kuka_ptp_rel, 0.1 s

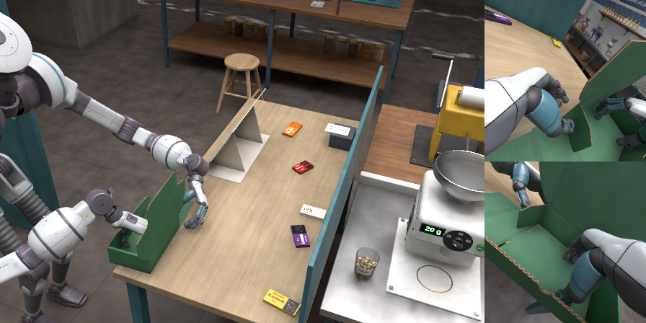R joints 57 34 -50 122 22 -82 44, 628 -44 803, 1 1 -100, 96 26 1, 77, tips 18 7 153, 30 103 155, 6 105 154. L joints 50 38 -27 90 97 -55 16, 714 128 817, -30 -84 -44, -95 28 13, 42, tips 21 -27 153, 29 -89 154, 6 -89 154. Torso joints 441. Base. Camera 1396 -1085 2135, -27 75 -60, 93 36 3

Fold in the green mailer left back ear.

R: PTP_REL {A1 0.01, A2 -0.02, A3 -0.01, A4 -0.08, A5 0.02, A6 0.04, A7 -0.02}
R: GRIP(57.3)
L: PTP_REL {A1 -1.23, A2 0.61, A3 -1.02, A4 2.72, A5 -3.75, A6 4.43, A7 5.24}
L: GRIP(42.9)
